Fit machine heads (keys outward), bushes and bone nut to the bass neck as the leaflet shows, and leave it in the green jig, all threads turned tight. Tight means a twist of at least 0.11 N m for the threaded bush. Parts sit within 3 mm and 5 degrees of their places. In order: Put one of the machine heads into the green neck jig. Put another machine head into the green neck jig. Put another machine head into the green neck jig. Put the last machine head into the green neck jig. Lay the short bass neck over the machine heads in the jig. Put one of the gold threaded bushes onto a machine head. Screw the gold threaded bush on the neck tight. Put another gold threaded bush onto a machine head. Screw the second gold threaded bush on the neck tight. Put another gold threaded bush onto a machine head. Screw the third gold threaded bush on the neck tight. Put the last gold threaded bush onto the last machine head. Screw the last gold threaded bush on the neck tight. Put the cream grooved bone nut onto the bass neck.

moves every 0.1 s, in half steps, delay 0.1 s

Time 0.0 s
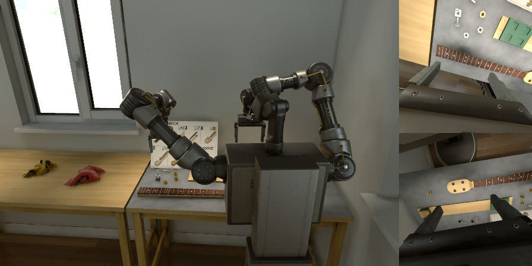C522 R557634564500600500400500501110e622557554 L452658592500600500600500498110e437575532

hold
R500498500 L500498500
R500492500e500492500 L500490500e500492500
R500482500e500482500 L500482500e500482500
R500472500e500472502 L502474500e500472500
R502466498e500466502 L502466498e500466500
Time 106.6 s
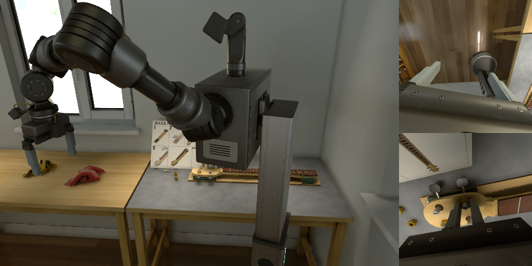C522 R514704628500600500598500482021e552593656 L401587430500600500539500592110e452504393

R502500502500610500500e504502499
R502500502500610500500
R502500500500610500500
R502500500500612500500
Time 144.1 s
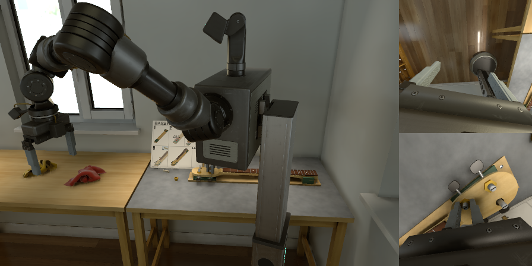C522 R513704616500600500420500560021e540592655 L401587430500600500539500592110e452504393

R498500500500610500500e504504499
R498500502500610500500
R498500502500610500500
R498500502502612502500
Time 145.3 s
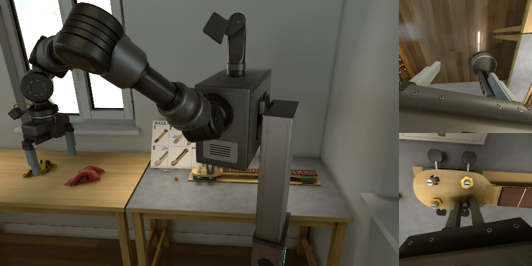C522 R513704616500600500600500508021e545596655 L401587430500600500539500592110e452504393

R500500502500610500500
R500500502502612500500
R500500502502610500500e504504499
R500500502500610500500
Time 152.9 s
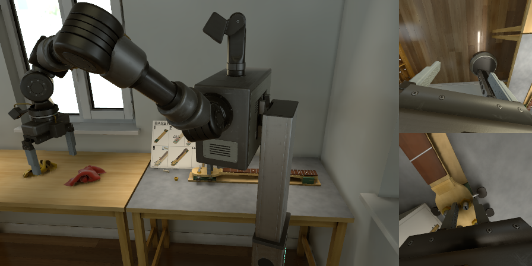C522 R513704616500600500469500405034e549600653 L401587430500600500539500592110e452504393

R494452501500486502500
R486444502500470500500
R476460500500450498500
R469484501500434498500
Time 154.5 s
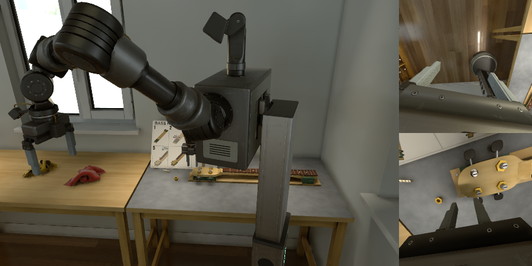C522 R486694617500600500600500502037e526594651 L401587430500600500539500592110e452504393

R463500502500422502500
R461498501500422502500
R461498501500424500500e461488489
R461500501502424500500e459486489
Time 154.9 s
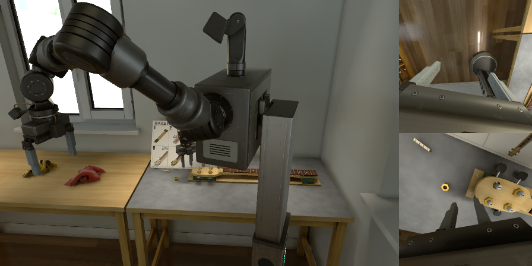C522 R479693617500600499587500549037e522593650 L401587430500600500539500592110e452504393

R463500502502422500500
R464500500500422500500
R462498499500422500500
R463502502500422500500
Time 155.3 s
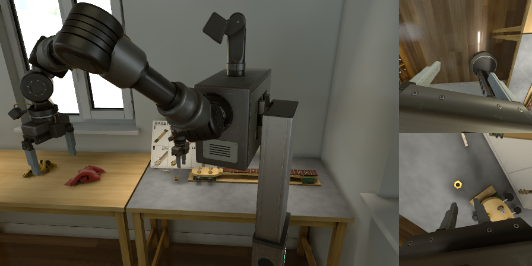C522 R471694618500600500547500588037e513591648 L401587430500600500539500592110e452504393

R465512502500428502500
R471528501500438500500
R482550501500462500500
R492566501500484500500
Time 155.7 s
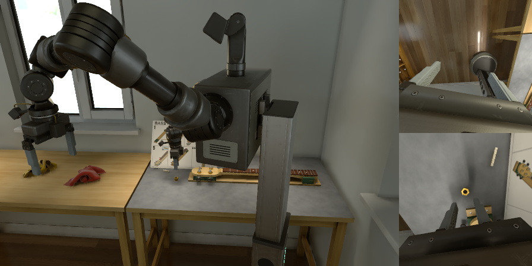C522 R464698618500600500500500600037e507591644 L401587430500600500539500592110e452504393

R500558500
R500538500
R500518500500500502500
hold
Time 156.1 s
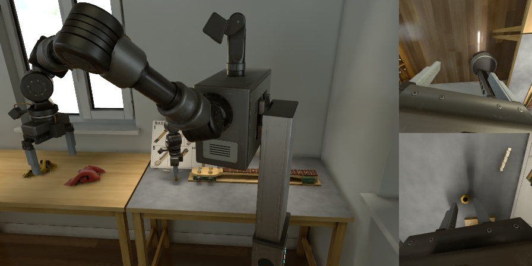C522 R463708618500600500497500600037e504598640 L401587430500600500539500592110e452504393

hold
hold
R500512500
R498522502e490506490
R500528500e490510488
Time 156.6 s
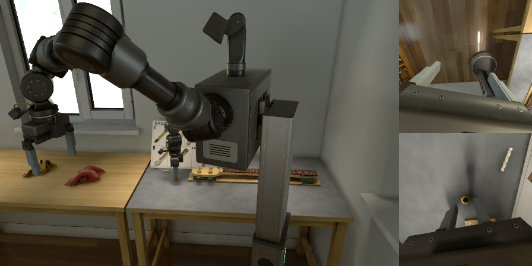C522 R463709618500600500497500600037e504599639 L401587430500600500539500592110e452504393

R498524502e496516489
R502518500
hold
hold
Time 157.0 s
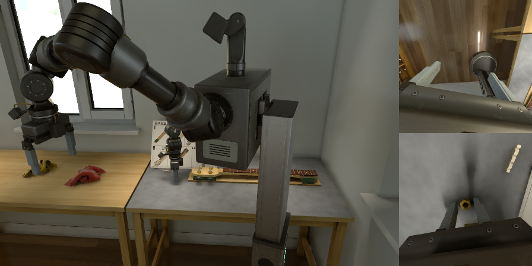C522 R463714618500600499497501600037e503601637 L401587430500600500539500592110e452504393

R500498500502500500463
hold
hold
hold
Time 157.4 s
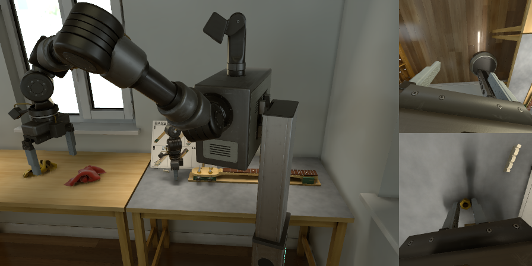C522 R463714618500600500497500600022e503601637 L402587430500600500539500592110e452504393

hold
hold
R500488500
R500474500
R500450500
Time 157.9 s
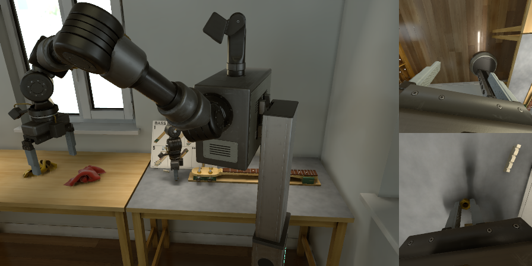C522 R463714618500600500497500600021e503601637 L401587430500600500539500592110e452504393

R502430500498498500500
R513416504498486500500
R527416507500470498500
R546440514500450498500
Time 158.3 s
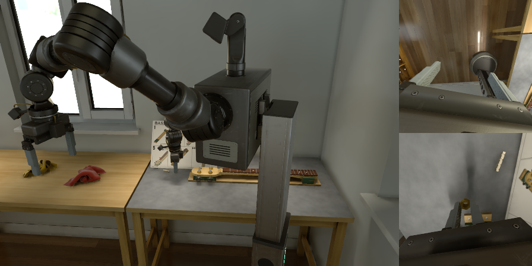C522 R464700618499600500493500600021e506592643 L401587430500600500539500592110e452504393

R558466518500436498500
R565482521498428500500
R567488522498426500500e550470529
R565490521500426500500
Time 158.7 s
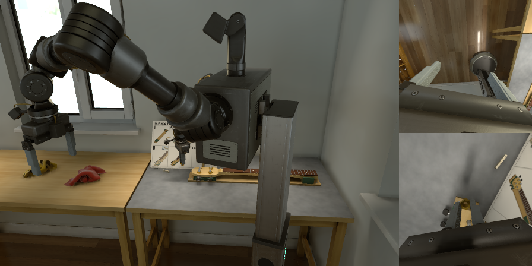C522 R475691622500600500452500588021e515584650 L401587430500600500539500592110e452504393

R566488519500428500500
R566488519500428500500
R564488519500428498500
R554492517500438500500
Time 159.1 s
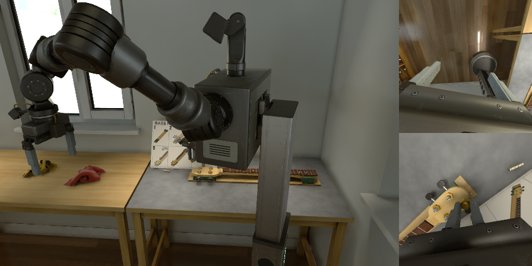C522 R489688626500600500414500551021e526579655 L401587430500600500539500592110e452504393

R544500514500450500500
R527514509500470500500
R513522504500486498500
R504516503
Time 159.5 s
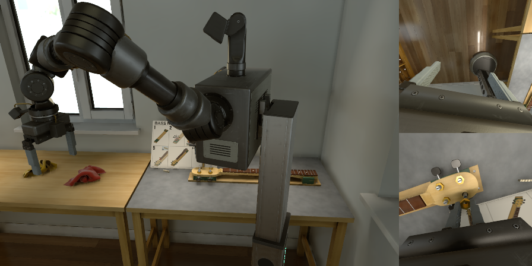C522 R499689629500600500401500516021e534578657 L402587430500600500539500592110e452504393

R500504500500498500500
hold
hold
R498508502
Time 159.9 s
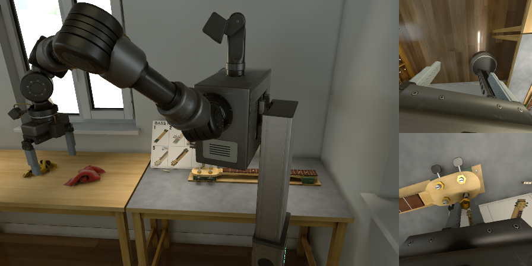C522 R499690629500600500401500514021e535579657 L401587430500600500539500592110e452504393

R498520502
R496530499
R496534501
R498530500
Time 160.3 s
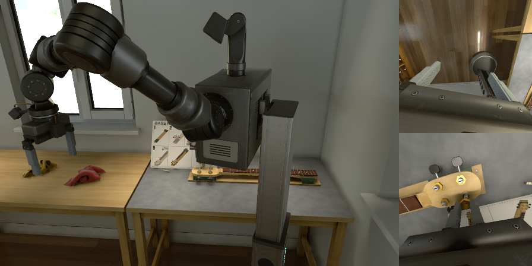C522 R498694629500600500401500514021e533581657 L402587430500600500539500592110e452504393

R502524500
R502522500e490508496
R502520500
R500516500
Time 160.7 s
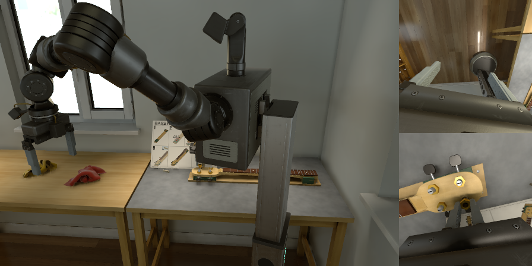C522 R498701629500600500401500514021e531585655 L402587430500600500539500592110e452504393

R500512500
R500508500
hold
hold
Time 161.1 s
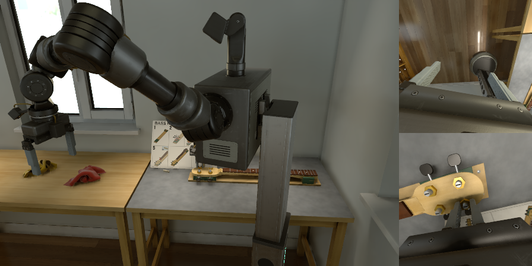C522 R498703629500600500401500514021e530586655 L401587430500600500539500592110e452504393

hold
R500502500
R500506500500508500500
R500504500500546500500
R500502500500588500500
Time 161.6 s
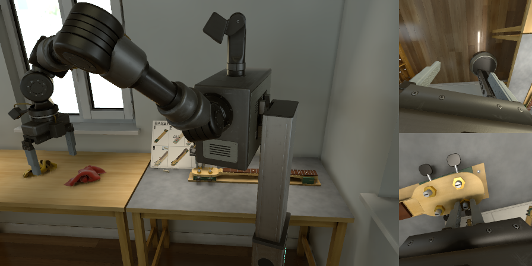C522 R498704629500600500401500516021e530586655 L401587430500600500539500592110e452504393

R500502500500610500500
R500502500500612500500
R500502500500614500500e510510500
R500502500500614500500
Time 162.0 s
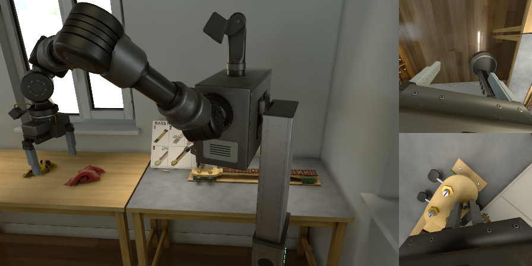C522 R498704629500600500436500577021e533589655 L402587430500600500539500592110e452504393

R500502500500612500500
R500502500500614500500
R500502500500614500500
R500502500500614500500
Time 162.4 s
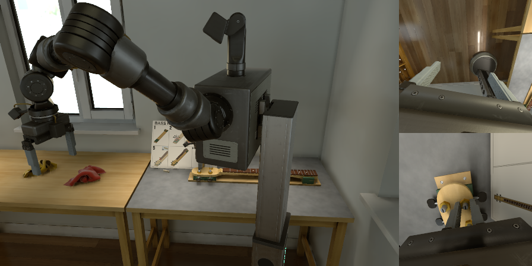C522 R498704629500600500514500599021e536591655 L401587430500600500539500592110e452504393

R500502500500614500500e508508499
R500502500500612500500
R500502500500612500500
R500502500498614500500
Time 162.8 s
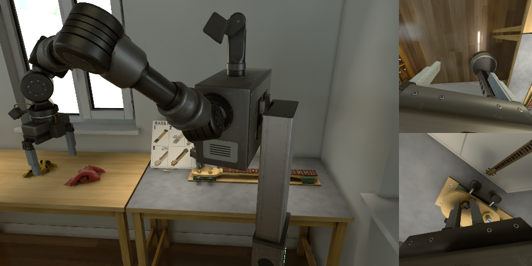C522 R498704629500600500582500557021e538594654 L402587430500600500539500592110e452504393

R500502502498614500500
R500502500500612500500e507510497
R500502500500612500500
R500502500500614500500
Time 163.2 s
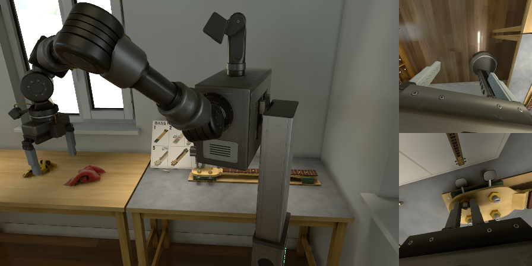C522 R498704629500600500598500478021e540596654 L402587430500600500539500592110e452504393

R500502502500616500500
R500502502500614500500e506506499
R500502502500612500500
R500502500500612500500
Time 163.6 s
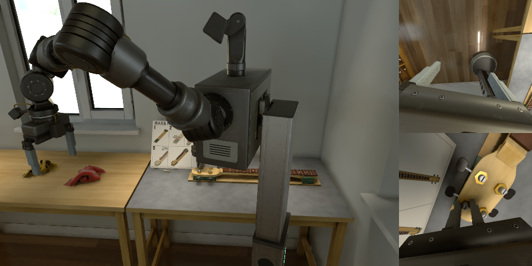C522 R498704629500600500540500408021e542599653 L402587430500600500539500592110e452504393

R500502500500614500500
R500502502500614502500
R500502502500614500500e507508497
R500502500500606500511
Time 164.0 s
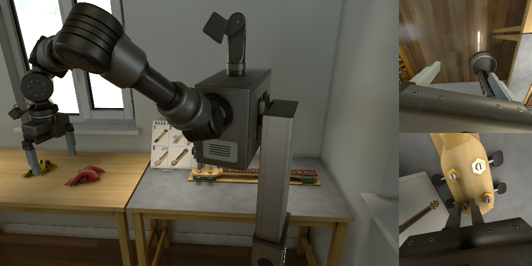C522 R498704629500600500469500405021e544601653 L401587430500600500539500592110e452504393

R500502500500568500500
hold
hold
R500500500500492500500
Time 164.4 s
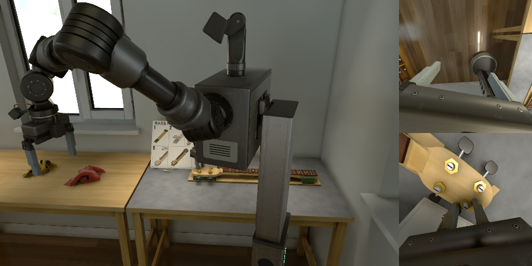C522 R498704629500600500427500432032e545602652 L401587430500600500539500592110e452504393

R500500500500456500500
R500500500500414500500
R500498500500392500500e491486505
R500498500500390500500
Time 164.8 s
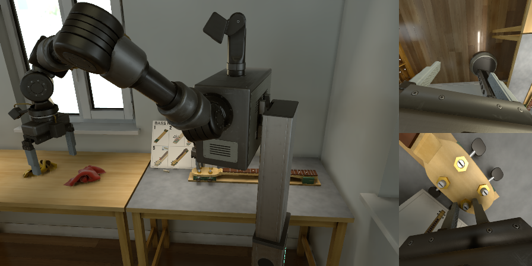C522 R498704630500600500451500413032e545601652 L402587430500600500539500592110e452504393

R500500500500390500500
R500500498500388500500
R500500500500390502500e491488505
R500500500500390500500
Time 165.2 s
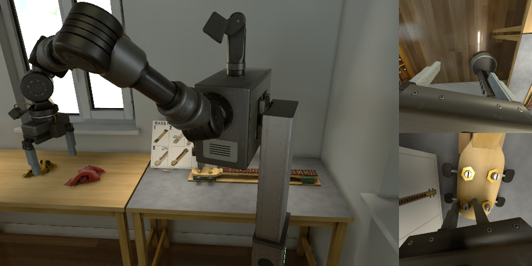C522 R498704629500600500529500404032e543599653 L401587430500600500539500592110e451504393

R500498500502390500500
R500498500500390500500
R502500500500390500500
R500500500500390500500e489488502
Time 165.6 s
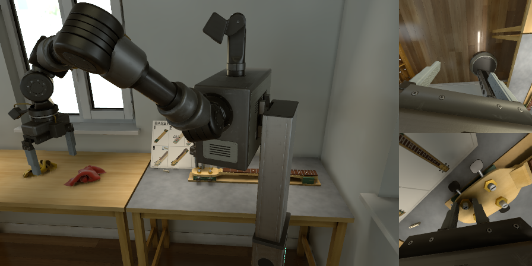C522 R498704630500600500593500464032e541596654 L401587430500600500539500592110e452504393

R500500500500390500500
R500500500500392500500
R500500500500392500500
R500498500500388502500e487486502
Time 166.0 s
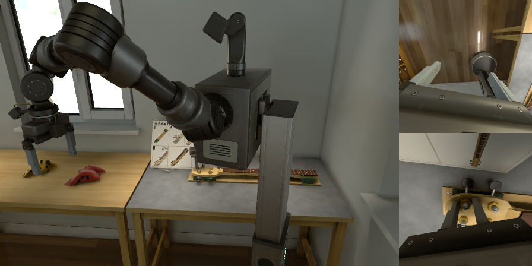C522 R498704629500600500595500532032e539595654 L401587430500600500539500592110e452504393

R502500500500388500500
R500500500500390500500
R500500500500390500500
R500498500500390500500
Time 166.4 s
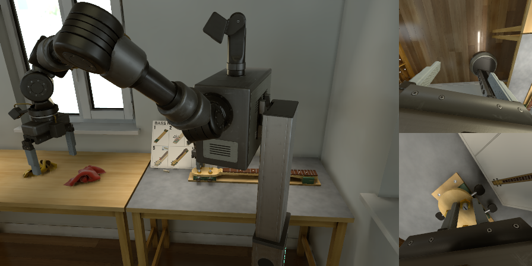C522 R498704630500600500541500591032e536592655 L402587430500600500539500592110e452504393

R500498500500390500500e486486502
R500500498500392502500
R500500500500390502500
R502500500500388500500
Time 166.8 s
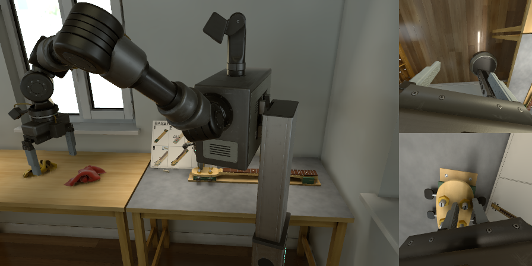C522 R498704629500600500464500593032e534590655 L401587430500600500539500592110e452504393

R498500500500388500500e480488499
R500500500500396500500
R500498500500436500500
R500500500500476500500
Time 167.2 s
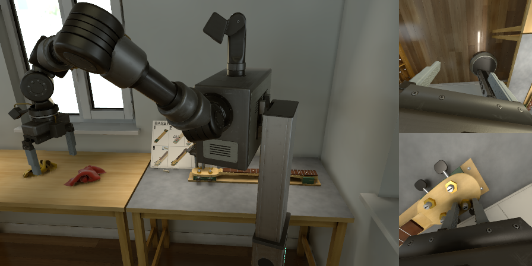C522 R498704629500600500408500539032e531588655 L402587430500600500539500592110e452504393

hold
R502500500500500500468
hold
hold
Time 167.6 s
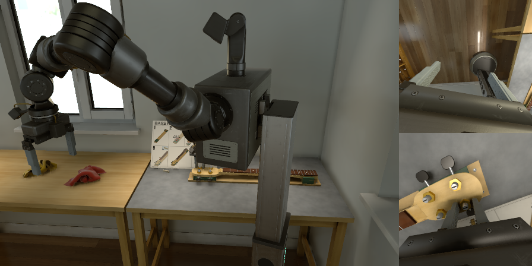C522 R498704629500600500404500529025e531587655 L401587430500600500539500592110e452504393

hold
hold
hold
R500500500500546500500
R500500500500590500500
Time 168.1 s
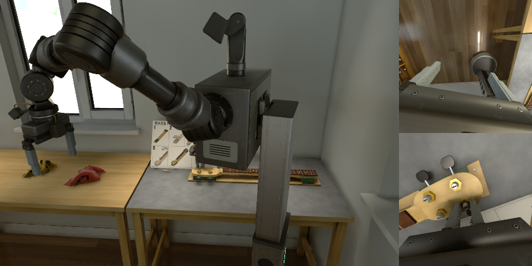C522 R498704629500600500405500532021e531587655 L401587430500600500539500592110e452504393

R500500500500610500500e510510500
R500500500500610500500
R500500500500610500500
R500500500500610500500
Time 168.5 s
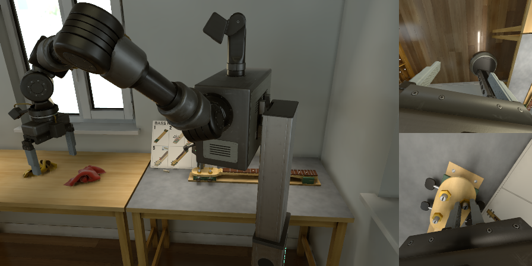C522 R498704629500600500456500590021e534589655 L401587430500600500539500592110e452504393

R500500500500610500500
R500500500500610500500e508508499
R500500500500610500500
R500500500498612500500
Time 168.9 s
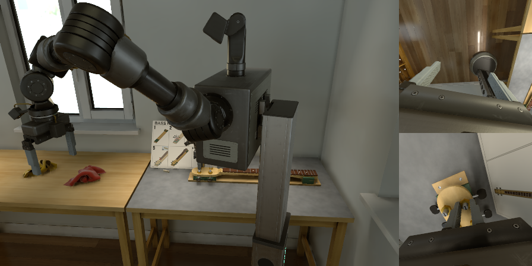C522 R498704629500600500534500594021e536592655 L402587430500600500539500592110e452504393

R500500500498610500500
R500500500500610500500
R500500500500610500500e506506499
R500500500500610500500
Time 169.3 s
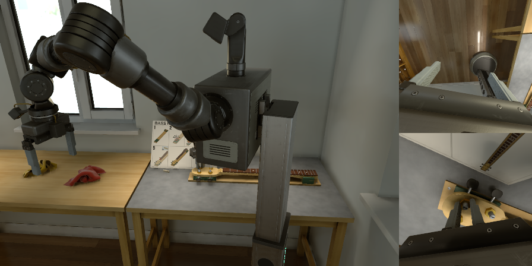C522 R498704629500600500591500541021e539595654 L401587430500600500539500592110e452504393

R500500500500612500500
R500500502500610500500
R500500502500608500500
R500500502500610502500
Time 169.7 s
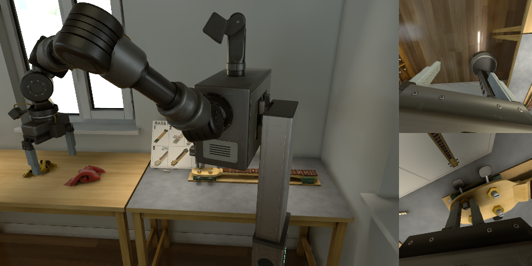C522 R498704629500600500588500453021e541597654 L401587430500600500539500592110e452504393

R500500502500612502500e509508497
R500500500500610500500
R500500500500610500500
R500500502500610500500
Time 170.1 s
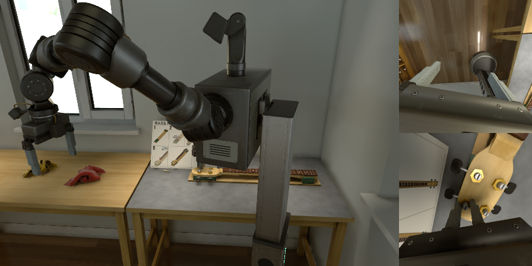C522 R498704629500600500537500407021e542598653 L401587430500600500539500592110e452504393

R500500500500612500500e506506499
R500500500500610500500
R500500500500610500500
R500500500500604500511
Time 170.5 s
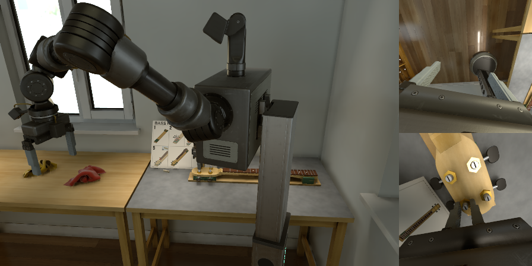C522 R498704629500600500458500409021e544600653 L401587430500600500539500592110e452504393

R500500500500564500500
R500500500500526500500
hold
hold
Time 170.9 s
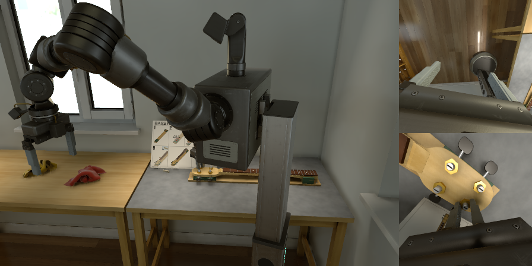C522 R498704629500600500426500432021e545602652 L402587430500600500539500592110e452504393

hold
hold
hold
R502500500500492500500
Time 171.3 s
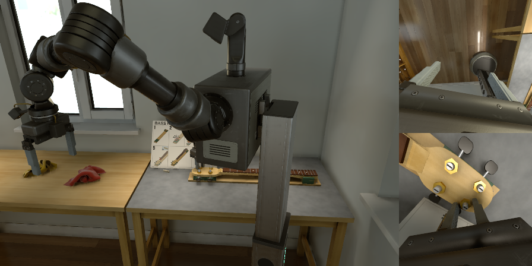C522 R498704629500600500427500432032e545602652 L401587430500600500539500592110e452504393

R500500500500454500500
R500500500500414500500e491486505
R500500500500394500500
R500498500500390500500
